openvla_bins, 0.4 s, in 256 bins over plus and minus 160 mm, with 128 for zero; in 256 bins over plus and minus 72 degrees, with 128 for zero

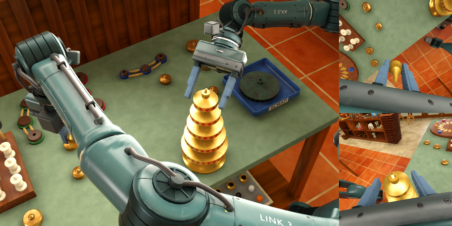R 80 -32 878, -35 93 -11, -90 -30 31, 70. L -179 49 746, 6 64 77, 92 27 -29, 27. Base. Camera 891, -5 -64 -77

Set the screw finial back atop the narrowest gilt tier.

140 100 136 128 128 128 161 156 115 138 128 128 128 0 128 128 128
